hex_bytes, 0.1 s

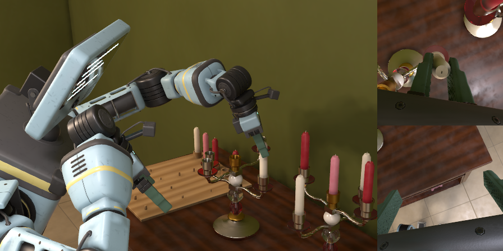R -93 574 1077, 54 82 20, 34 0 -94, 110. L 175 637 1414, 38 93 0, -3 1 -100, 20. Base. Camera 928, -2 37 93, 100 4 0

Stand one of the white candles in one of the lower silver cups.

800800800800800800000800800800800800800E53800800800
